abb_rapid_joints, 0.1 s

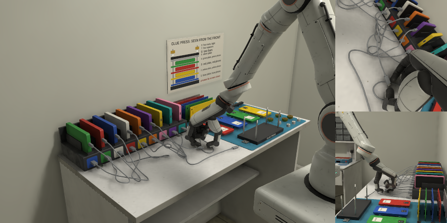R joints 10 27 117 -107 -30 78, 602 2 3, -2 -8 -100, 76 65 -7, 6, tips 24 47 155, 25 88 158, 9 62 105, -14 57 94, -30 56 85. Torso joints 518. Base. Camera -288 748 572, 79 -51 -34, -55 -84 -2
MoveAbsJ [9.8,27.2,117.3,-106.8,-29.7,78.0], vmax, fine, tool0;
g_MoveTo 6.2;
Set_thumb [24.2,47.3,154.7];
Set_index [24.6,87.8,158.0];
Set_middle [8.9,61.9,105.4];
Set_ring [-13.9,57.2,94.1];
Set_little [-30.4,55.6,84.9];
Set_torso [518.3];
Set_base [0.0,0.0,0.0];

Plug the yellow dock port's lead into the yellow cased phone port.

MoveAbsJ [11.0,26.4,116.3,-107.7,-32.1,81.2], vmax, fine, tool0;
g_MoveTo 11.3;
Set_thumb [24.2,45.7,154.9];
Set_index [23.2,95.0,159.4];
Set_middle [9.2,62.1,105.8];
Set_ring [-13.9,57.3,94.2];
Set_little [-30.2,55.7,85.0];
Set_base [0.1,0.0,0.0];
